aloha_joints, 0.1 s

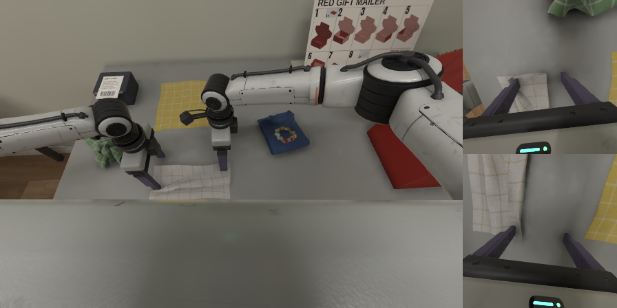R joints 77 4 -104 76 81 -73 -18, 439 29 13, -1 0 -100, 100 6 -1, 116. L joints 63 55 -91 114 67 -76 -24, 369 236 13, -1 0 -100, 100 6 -1, 100. Torso joints 396. Base. Head 0 62. Camera 134 0 566, 47 0 -88, 0 -100 0
[1.103, 0.964, -1.589, 1.998, 1.166, -1.325, -0.425, 0.78, 1.344, 0.063, -1.823, 1.326, 1.418, -1.267, -0.314, 0.90, 0.396, 0.000, 0.000, 0.000, 0.002, 1.082]

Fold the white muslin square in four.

[1.106, 0.952, -1.584, 1.971, 1.165, -1.320, -0.439, 0.78, 1.340, 0.050, -1.817, 1.279, 1.420, -1.264, -0.349, 0.90, 0.396, 0.000, 0.000, 0.000, 0.001, 1.081]
